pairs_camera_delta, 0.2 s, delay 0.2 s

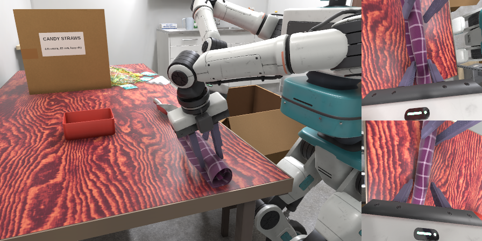R 43 41 873, -22 97 7, -92 -19 -35, 61. L 75 95 736, 25 77 59, 91 -39 12, 40. Camera 385, -1 -94 -35

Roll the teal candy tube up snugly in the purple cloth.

R: position x=+4 y=+3 z=+1 rotation rx=-4.2 ry=-4.5 rz=+11.7 grip=-23 | L: position x=-4 y=+2 z=+0 rotation rx=+3.7 ry=+4.4 rz=-11.4 grip=+21
